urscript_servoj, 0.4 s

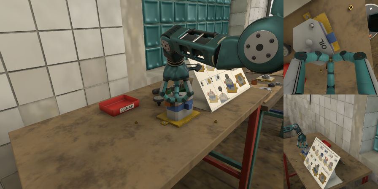R joints 4 21 79 -28 -71 -134, 541 -80 88, 0 0 -100, -67 74 1, 11, tips 0 -14 135, 12 7 135, -11 6 135. Torso joints 841. Base. Camera 101 353 346, 79 -51 -34, -56 -83 -8
servoj([0.0688, 0.3582, 1.3858, -0.4861, -1.2453, -2.3372])
rq_move(237)
set_thumb([0.000, -0.014, 0.135])
set_index([0.012, 0.007, 0.135])
set_middle([-0.011, 0.006, 0.135])
set_torso([0.841])
set_base([0.000, 0.000, 0.0000])

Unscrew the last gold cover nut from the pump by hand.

servoj([0.0258, 0.5846, 0.9983, -0.6859, -1.7132, -1.4239])
rq_move(233)
set_thumb([0.000, -0.016, 0.135])
set_index([0.013, 0.007, 0.135])
set_middle([-0.012, 0.007, 0.135])
set_base([0.000, 0.000, -0.0001])
